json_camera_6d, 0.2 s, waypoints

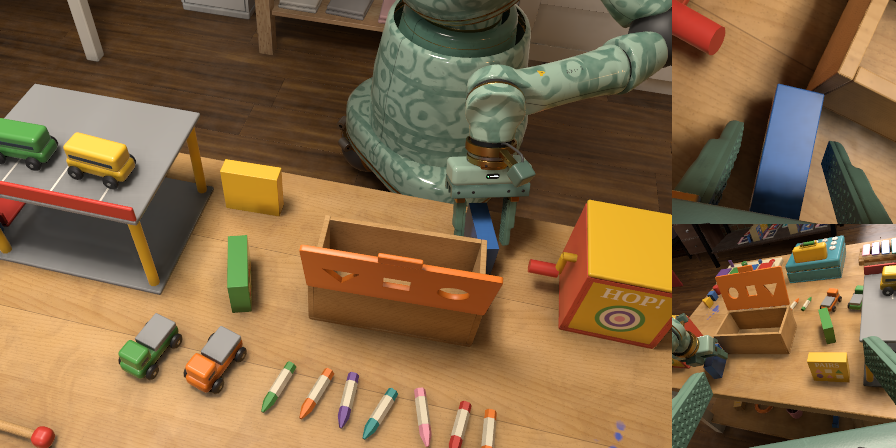R -123 -450 908, 16 95 -28, -99 16 -4, 110. L 218 19 949, 1 90 44, -100 3 -4, 58. Camera 780, 2 -64 -77
{"right": {"position": [-0.123, -0.450, 0.908], "rotation": [-0.006, -0.282, -0.959, -0.987, 0.157, -0.040], "gripper": 0.110}, "left": {"position": [0.218, 0.019, 0.949], "rotation": [0.050, 0.439, -0.897, -0.999, 0.033, -0.040], "gripper": 0.058}}

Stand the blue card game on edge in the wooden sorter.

{"right": {"position": [-0.123, -0.450, 0.908], "rotation": [-0.006, -0.282, -0.959, -0.987, 0.157, -0.040], "gripper": 0.110}, "left": {"position": [0.219, 0.019, 0.949], "rotation": [0.050, 0.439, -0.897, -0.999, 0.033, -0.039], "gripper": 0.032}}
